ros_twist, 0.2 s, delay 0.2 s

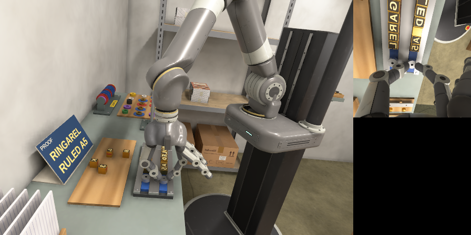R 506 152 53, -7 2 -100, -96 26 7, 13, tips 0 -19 176, 30 125 157, 0 17 178, -30 124 157. Base. Camera 726 636 463, -40 -83 -39, -91 38 13

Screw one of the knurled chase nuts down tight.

twist: {linear: {x: -0.004, y: 0.001, z: -0.002}, angular: {x: -0.01, y: -0.01, z: -2.11}}
gripper: {position: 0.012}
thumb: {thumb_x: 0.000, thumb_y: 0.000, thumb_z: 0.000}
index: {index_x: 0.000, index_y: 0.000, index_z: 0.000}
middle: {middle_x: 0.000, middle_y: 0.000, middle_z: 0.000}
ring: {ring_x: 0.000, ring_y: 0.000, ring_z: 0.000}
cmd_vel: {linear: {x: 0.000, y: 0.000}, angular: {z: 0.00}}
